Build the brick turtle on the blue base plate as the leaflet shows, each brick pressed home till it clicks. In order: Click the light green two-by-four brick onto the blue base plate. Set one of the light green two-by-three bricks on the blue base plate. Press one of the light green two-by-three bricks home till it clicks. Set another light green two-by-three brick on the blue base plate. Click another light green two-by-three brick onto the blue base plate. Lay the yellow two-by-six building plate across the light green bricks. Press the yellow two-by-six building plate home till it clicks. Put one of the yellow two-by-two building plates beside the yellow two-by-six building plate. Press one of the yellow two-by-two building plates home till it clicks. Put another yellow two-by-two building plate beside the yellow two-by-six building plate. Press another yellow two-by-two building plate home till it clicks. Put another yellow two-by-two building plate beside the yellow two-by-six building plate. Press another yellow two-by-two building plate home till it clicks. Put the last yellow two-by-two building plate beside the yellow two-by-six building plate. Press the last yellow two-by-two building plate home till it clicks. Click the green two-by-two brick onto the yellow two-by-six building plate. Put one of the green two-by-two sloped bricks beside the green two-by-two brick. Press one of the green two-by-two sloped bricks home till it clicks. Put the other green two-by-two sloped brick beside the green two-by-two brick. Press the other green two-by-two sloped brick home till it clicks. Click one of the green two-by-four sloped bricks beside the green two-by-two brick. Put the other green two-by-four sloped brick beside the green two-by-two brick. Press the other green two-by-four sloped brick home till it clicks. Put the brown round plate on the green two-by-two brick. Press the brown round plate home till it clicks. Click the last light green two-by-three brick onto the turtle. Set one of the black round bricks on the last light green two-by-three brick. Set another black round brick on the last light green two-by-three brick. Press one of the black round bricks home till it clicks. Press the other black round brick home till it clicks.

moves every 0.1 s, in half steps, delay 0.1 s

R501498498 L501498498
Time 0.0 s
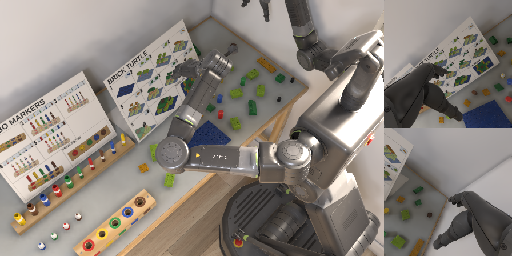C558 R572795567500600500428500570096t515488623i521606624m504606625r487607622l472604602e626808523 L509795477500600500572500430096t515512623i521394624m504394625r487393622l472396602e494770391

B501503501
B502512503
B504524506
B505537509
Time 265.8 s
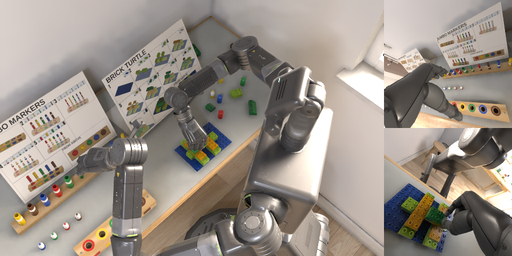C558 R515849446499600496568498426000t515536624i516557625m506543572r490540563l479539557e558785503 L444783386500600500595500468096t515512623i521394624m504394625r487393622l472396602e470775310

Rt501511496i502490496m500500497
R503496499t501508497i501493497m500500497r500500497l500500498
Rt501505498i501495498m500500497r500500497l500500498
R501488498t501505499i501496499m500500498r500500498
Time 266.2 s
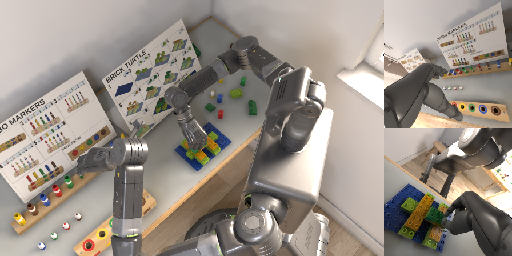C558 R515849446499600496568498426000t515536624i516556625m506544569r490540561l479540555e558785503 L444782386500600500595500468096t515512623i521394624m504394625r487393622l472396602e470775310

R501470498t500502500i500499500m500500502r500500502l500500502
R501466498t500499500i499503500m500500505r499500506l500501504
R503480499t500495501i499506501l500499505
Rm500501503r500500504l500499504
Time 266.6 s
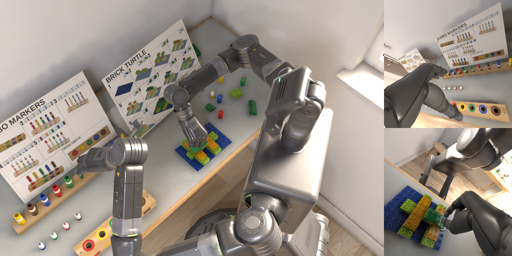C558 R515844446498600496568498426000t515537624i516556625m506544569r490540561l479540555e559783504 L444782386500600500595500468096t515512623i521394624m504394625r487393622l472396602e470775310

Rm500500502r500500502
Rm500500502
R502496501t500498500i500502500
R508486515t500493500i500507500
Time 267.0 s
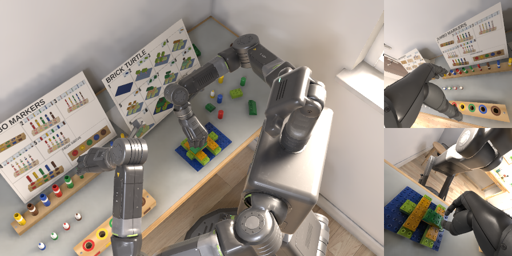C558 R515844446499600496568498426005t515533625i516561626m507544574r490540566l478539559e559783504 L444782386500600500595500468096t515512623i521394624m504394625r487393622l472396602e470775310

R512476536502498501500t500487500i500513500
R522478564503496499500i499511500
R528488588e545462526
R532500606503496499500
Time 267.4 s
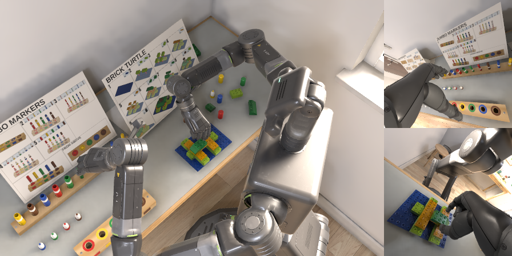C558 R518841458499600497569499428023t515521625i515573626m507544574r490540566l478539559e565778508 L444782386500600500595500468096t515512623i521394624m504394625r487393622l472396602e470775310

R536506615503494499500
R539514618503494499500
R538520616503496499500
R535526605503496499500
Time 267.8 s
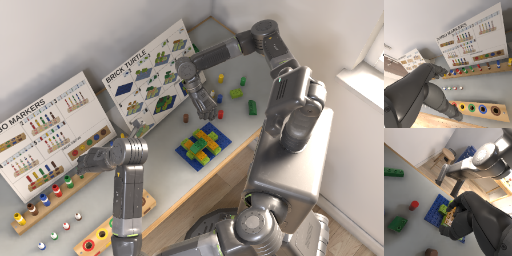C558 R525843479499600498571499430024t515520624i515573626m507544574r490540566l478539559e573773511 L444782386500600500595500468096t515512623i521394624m504394625r487393622l472396602e470775310

R530530596503496499500
R524532574503496499500
R517528552503496499500
R511516526
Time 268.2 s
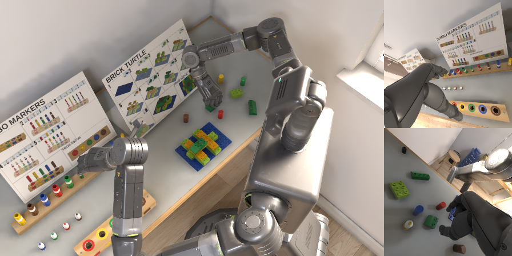C558 R531850498500600499573499432024t515520624i515573626m507544574r490540566l478539559e579771512 L444782386500600500595500468096t515512623i521394624m504394625r487393622l472396602e470775310

R504504509
hold
hold
R496508498497500496500
R491522500493500492500
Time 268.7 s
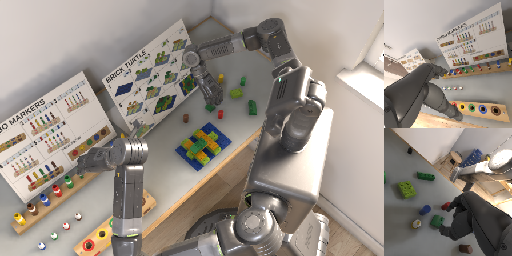C558 R531851500500600500573500432024t515520624i515573626m507544574r490540566l478539559e579772512 L444782386500600500595500468096t515512623i521394624m504394625r487393622l472396602e470775310

R492536498
R496542498e477518492
R501536498
R501526498
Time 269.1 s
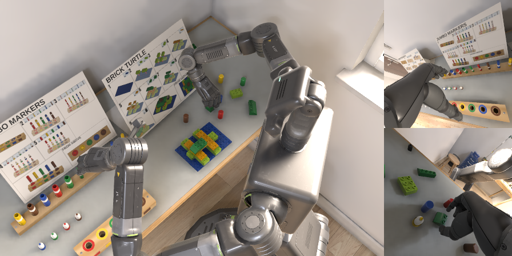C558 R530859500504600496573494432024t515520624i515573626m507544574r490540566l478539559e573776510 L444783386500600500595500468096t515512623i521394624m504394625r487393622l472396602e470775310

hold
R502504496
hold
hold
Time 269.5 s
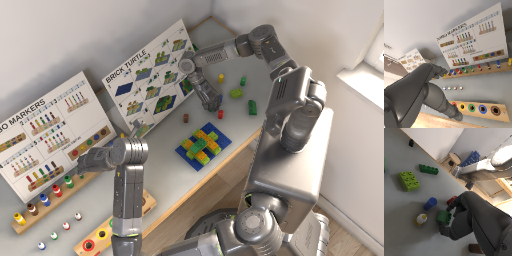C558 R530861500504600496573495432024t515520624i515573626m507544574r490540566l478539559e573777510 L444782386500600500595500468096t515512623i521394624m504394625r487393622l472396602e470775310

hold
R501496498502500501500t500506500i500494500
R502496496504500505500
R505496496506500506500t500506500i500494500
R505498496504500505500t500505500i500493500
R502498496503502504500t500505499i501493499
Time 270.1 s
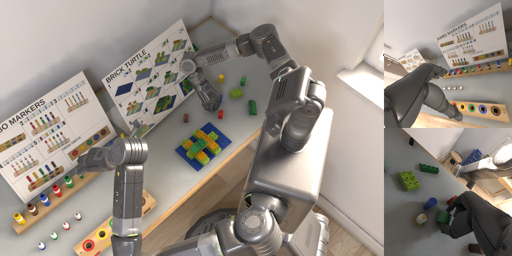C558 R530861500501600499574499432017t515524625i515569626m507544574r490540566l478539559e575776510 L444782386500600500595500468096t515512623i521394624m504394625r487393622l472396602e470775310

R502498496t501514496i502485495m500500498r500501498l500501498
Rt502522493i504478492m500500497r500500497l501500497
Rt502524492i503478492m500500497l501501497
Rt502524492m500500497r500500497l501501497
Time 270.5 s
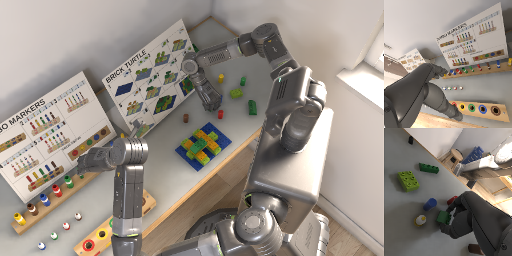C558 R530861499500600500573500432015t515525624i516566625m507544572r490540564l479539557e575776510 L444782386500600500595500468096t515512623i521394624m504394625r487393622l472396602e470775310

Rt502524493m500500497r500500497
Rt502523493i504478492m500500497l500500498
R501488498m500500497r500500497l500500498
R501470498
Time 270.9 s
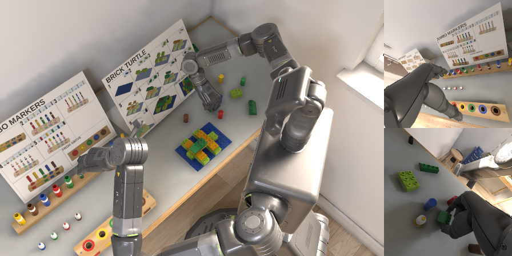C558 R530861499500600500573500432015t515525624i515566625m507544568r490540560l479540554e575776511 L444782386500600500595500468096t515512623i521394624m504394625r487393622l472396602e470775310

R499450488t502524493m500500497r500501497l500501498
R497436471
R494434443500502500500m500500497r500501498l500501498
R492438417500504500500
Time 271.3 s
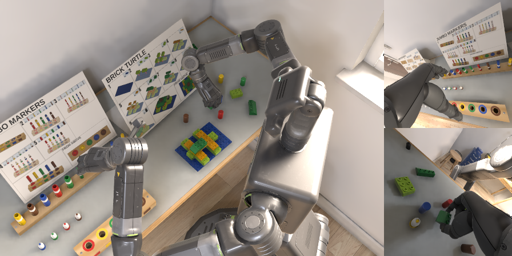C558 R530852496500600500573500432014t515525624i515566625m507544565r490541557l478541552e578772512 L444782386500600500595500468096t515512623i521394624m504394625r487393622l472396602e470775310

R490454395500504500500
R487468384499504502500m500501499r500501499
R489486385499504502500e476516494
R490498392497506501500e469522490
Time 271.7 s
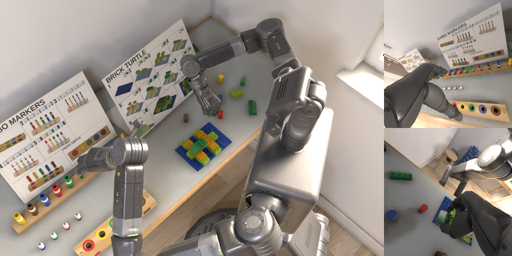C558 R528844478499600500571501430015t515525624i515566625m507544563r490541556l478541551e577772512 L444782386500600500595500468096t515512623i521394624m504394625r487393622l472396602e470775310

R491506407e467524489
R492512426
R496510452499502502500
R499506477
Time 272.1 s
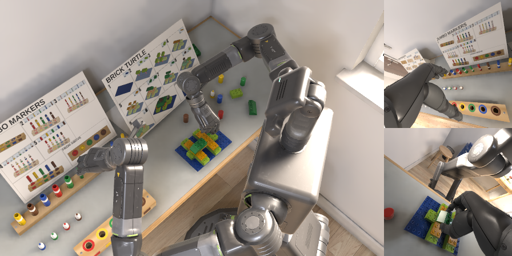C558 R526845458499600499569500428015t515525624i515566625m507545563r490542556l478541551e570778509 L444783386500600500595500468096t515512623i521394624m504394625r487393622l472396602e470775310

hold
R503498499500500500500
hold
R501500498501500498500
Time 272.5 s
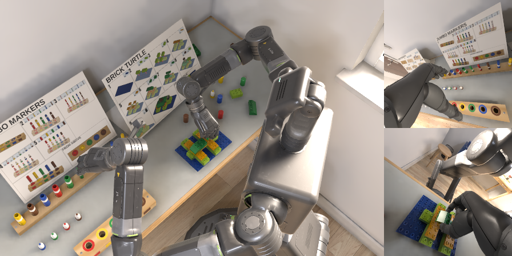C558 R526846456498600499569501428015t515525624i515566625m507545563r490542556l478541551e570778509 L444782386500600500595500468096t515512623i521394624m504394625r487393622l472396602e470775310

R499518497503500495500
R499534497505500491500
R499532497504498493500
R497518496502498496500
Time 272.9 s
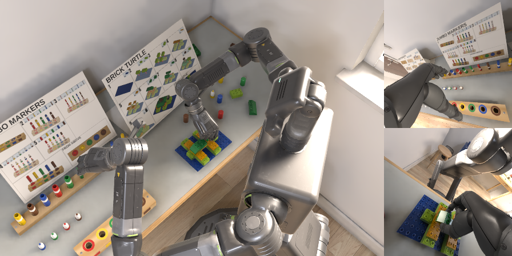C558 R525850456503600501569499428015t515525624i515566625m507545563r490542556l478541551e567781507 L444782386500600500595500468096t515512623i521394624m504394625r487393622l472396602e470775310

R497508496
R499506497
R500504500500498500500
R499502502500496500500
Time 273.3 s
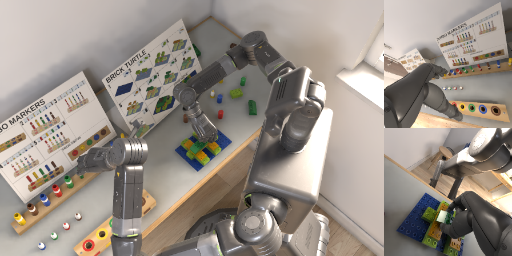C558 R525853456504600502570499428015t515526624i516566625m507545563r490542556l478541551e566782507 L444782386500600500595500468096t515512623i521394624m504394625r487393622l472396602e470775310

R500498500500502500500
R502498496500508500500
R506498494500502500500
R506498494500494500500
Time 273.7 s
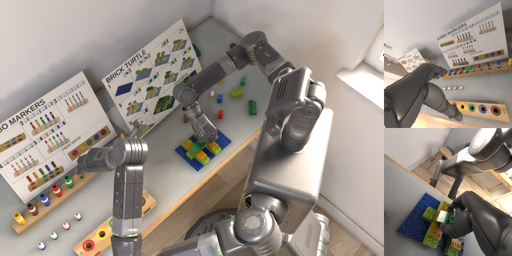C558 R525853456504600501569498427015t515526624i516566625m507545563r490542556l478541551e566782507 L444782386500600500595500468096t515512623i521394624m504394625r487393622l472396602e470775310

R504498497t504524493i503478493r499501500
R499500502500502500500
R499508502
R500514500
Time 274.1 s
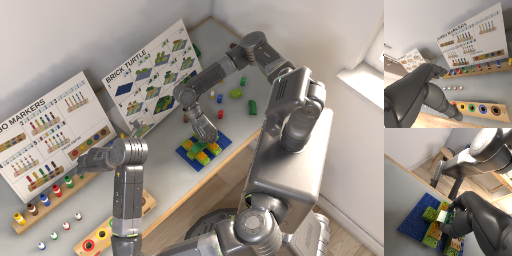C558 R525853456504600501569498428014t516526624i515567626m507545563r490543556l478541551e566782507 L444782386500600500595500468096t515512623i521394624m504394625r487393622l472396602e470775310

R502518501
R502520501
R502520501t502522493i504476492
R502518501
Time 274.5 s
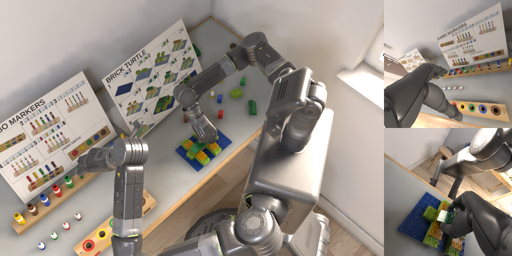C558 R525854456504600501569499428014t516527624i515567626m507545563r490543556l478541551e566783506 L444782386500600500595500468096t515512623i521394624m504394625r487393622l472396602e470775310

R503508499500500500500
R503500499
R502498501
hold
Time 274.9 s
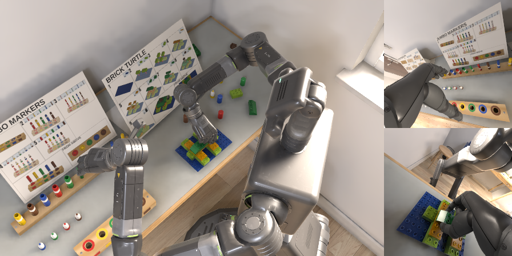C558 R525854456503600501569499428015t516526624i516567626m507545563r490543556l478541551e566783506 L444783386500600500595500468096t515512623i521394624m504394625r487393622l472396602e470775310

hold
hold
R503492499
R503486499
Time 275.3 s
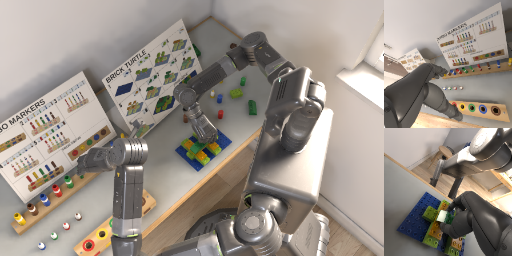C558 R525853456503600501569499428015t516526624i516567626m507545563r490543556l478541551e566783507 L444782386500600500595500468096t515512623i521394624m504394625r487393622l472396602e470775310

R501480498
R501480498
R501486498
hold
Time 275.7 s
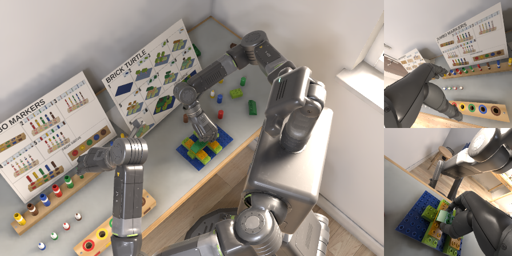C558 R525851456504600501569499428015t516526624i516567626m507545563r490543556l478541551e566781507 L444782386500600500595500468096t515512623i521394624m504394625r487393622l472396602e470775310

R501496498
R501496498
hold
R503498499495500504500
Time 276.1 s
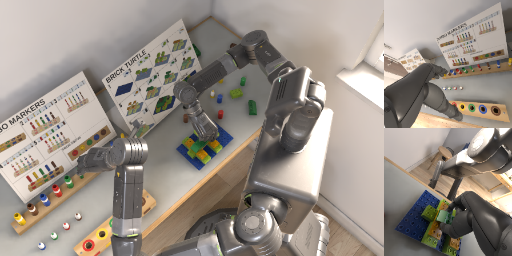C558 R525850456504600501569499428015t516526624i516567626m507545563r490543556l478541551e566781507 L444782386500600500595500468096t515512623i521394624m504394625r487393622l472396602e470775310

R508502506485502515500
R512506511480504521500
R510506510485504515500
R504506502
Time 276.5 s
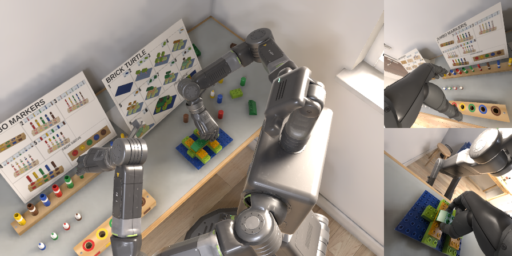C558 R526851457494600492568498427015t516526624i516567626m507545563r490543556l478541551e574779509 L444782386500600500595500468096t515512623i521394624m504394625r487393622l472396602e470775310

R502502496499496502500
R503500495500496500500
R501498498500504500500
R496498503
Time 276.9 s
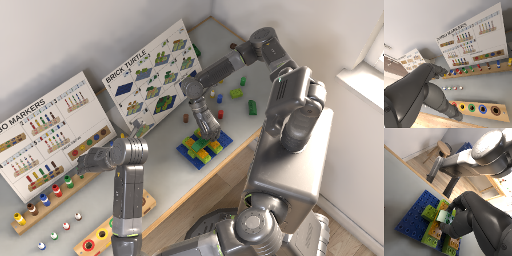C558 R526852457493599490569498428015t516526624i516567626m507545563r490543556l478541551e574780509 L444782386500600500595500468096t515512623i521394624m504394625r487393622l472396602e470775310

R497496505500500500500
R499496502500494500500
R502498496
R503502495500502500500
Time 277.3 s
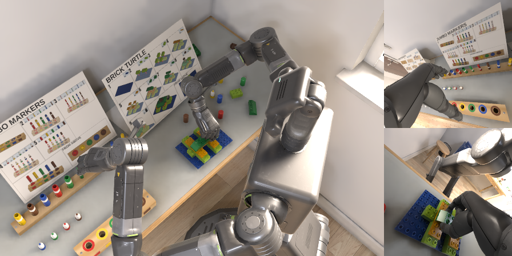C558 R526852458493599490569498427015t516526624i516567626m507545563r490543556l478541551e574780509 L444782386500600500595500468096t515512623i521394624m504394625r487393622l472396602e470775310

R505508496
R504512497
R504514497
R501514498
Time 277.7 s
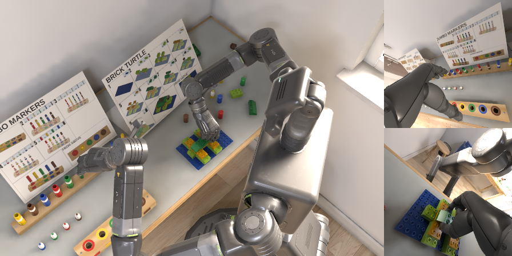C558 R526854458493599490568498427015t516526624i516567626m507545563r490543556l478541551e574780509 L444782386500600500595500468096t515512623i521394624m504394625r487393622l472396602e470775310

hold
R501510498
R502500496
R500494496
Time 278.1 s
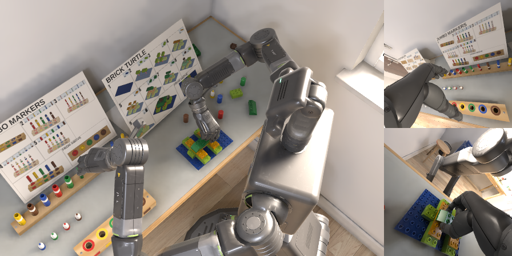C558 R526854458493599491568498427015t516526624i516567626m507545563r490543556l478541551e574780509 L444782386500600500595500468096t515512623i521394624m504394625r487393622l472396602e470775310

R499494497
R501494498
hold
hold
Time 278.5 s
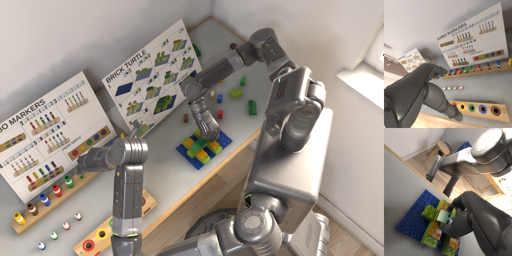C558 R526853457493599490568498427015t516526624i516567626m507545563r490543556l478541551e574780509 L444782386500600500595500468096t515512623i521394624m504394625r487393622l472396602e470775310

hold
R501490498
R501484498
R499480497
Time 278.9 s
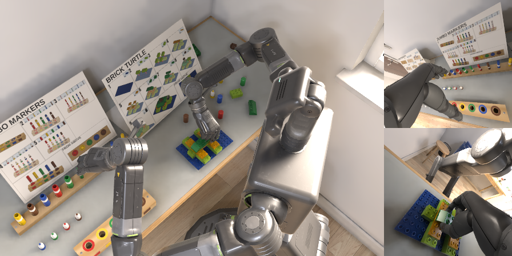C558 R526852457493599490568498427015t516526624i516567626m507545563r490543556l478541551e574780509 L444782386500600500595500468096t515512623i521394624m504394625r487393622l472396602e470775310

R501482498
R501486498e496490503
hold
hold
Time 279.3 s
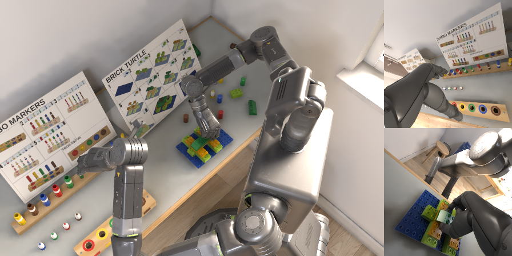C558 R526850457493599491568498427015t516526624i516567626m507545563r490543556l478541551e574778510 L444782386500600500595500468096t515512623i521394624m504394625r487393622l472396602e470775310

hold
R501498498
R501498498503500499500
R499502497506502497500
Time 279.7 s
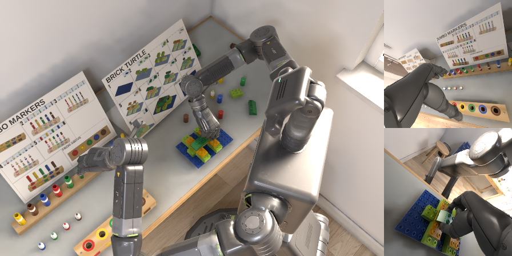C558 R526850457493599491568498427015t516526624i516567626m507545563r490543556l478541551e574778510 L444782386500600500595500468096t515512623i521394624m504394625r487393622l472396602e470775310

R499504497509504496500
R498506499
R500504500503500499500
R499502502500496500500
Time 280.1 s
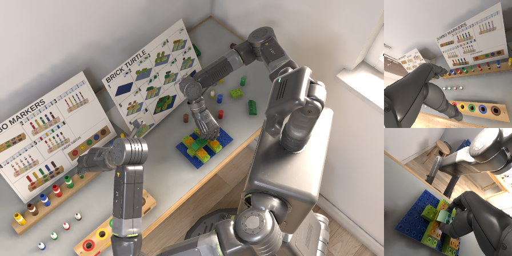C558 R526851458496600495567499426015t516526624i516567626m507545563r490543556l478541551e572779509 L444782386500600500595500468096t515512623i521394624m504394625r487393622l472396602e470775310

hold
R501498498500504500500
R504496493500508500500
R506496492500500500500
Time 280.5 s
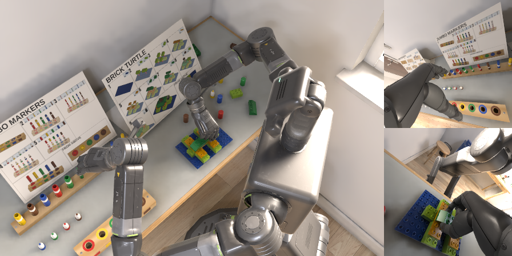C558 R526852458496600495566499425015t516526624i516567626m507545563r490543556l478541551e572779509 L444782386500600500595500468096t515512623i521394624m504394625r487393622l472396602e470775310

R506498494502494501500
R501498498502496501500
R497500501500502500500
R499506502
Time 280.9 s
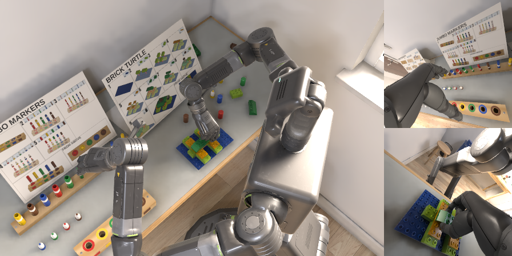C558 R526852457496600496568500426015t516526624i516567626m507545563r490543556l478541551e572780509 L444782386500600500595500468096t515512623i521394624m504394625r487393622l472396602e470775310

R502514501
R503516499
R501512498
hold
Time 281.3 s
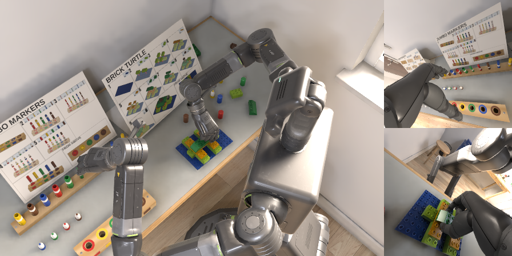C558 R526854458496600495567499426015t516526624i516566626m507545563r490543556l478541551e572780508 L444782386500600500595500468096t515512623i521394624m504394625r487393622l472396602e470775310

R501506498
R501498498500498500500
R499490497500496500500
R499490497
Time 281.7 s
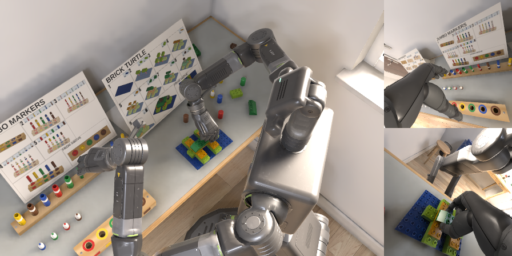C558 R526853458496600495568499426015t516526624i516566626m507545563r490543556l478541551e572780508 L444783386500600500595500468096t515512623i521394624m504394625r487393622l472396602e470775310

hold
hold
R501488498
R501482498
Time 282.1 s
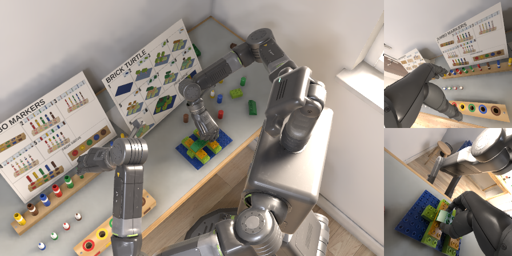C558 R525853457496600495568499427015t516526624i516566626m507545563r490543556l478541551e571780508 L444782386500600500595500468096t515512623i521394624m504394625r487393622l472396602e470775310

R501480498
R503482499
R501486498
R501492498
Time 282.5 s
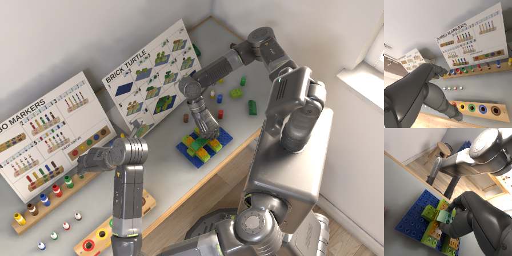C558 R525849458496600495568499427015t516526624i516566626m507545563r490543556l478541551e572779509 L444782386500600500595500468096t515512623i521394624m504394625r487393622l472396602e470775310

hold
hold
R502502501507502499500
R501508503513504498500
